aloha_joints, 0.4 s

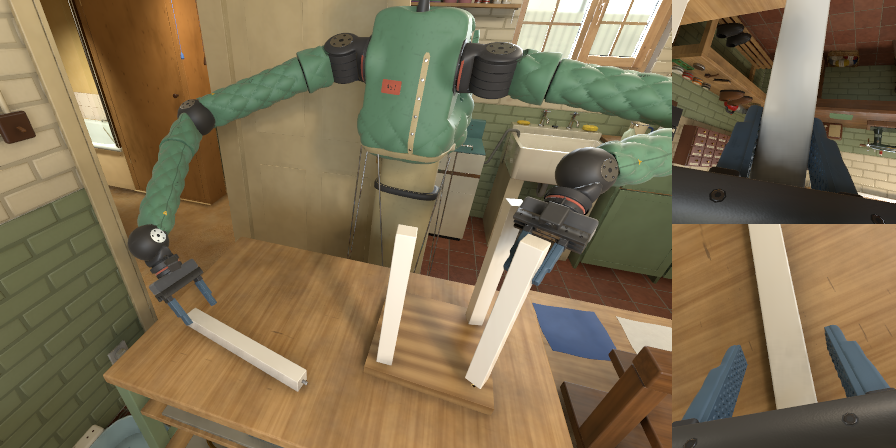R joints 61 50 -85 79 -64 52 -75, 844 -286 68, 6 64 -77, 100 -9 0, 66. L joints 70 80 -80 126 52 -40 39, 720 373 354, 71 -30 -64, 39 92 0, 36. Torso joints 930. Camera 1242 252 700, -78 -34 -53, -41 91 3
[1.222, 1.395, -1.402, 2.206, 0.906, -0.698, 0.679, 0.32, 1.073, 0.865, -1.480, 1.373, -1.117, 0.903, -1.309, 0.60, 0.930]

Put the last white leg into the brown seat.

[1.222, 1.396, -1.401, 2.207, 0.905, -0.696, 0.681, 0.00, 1.030, 0.823, -1.477, 1.321, -1.121, 0.876, -1.344, 0.60, 0.930]
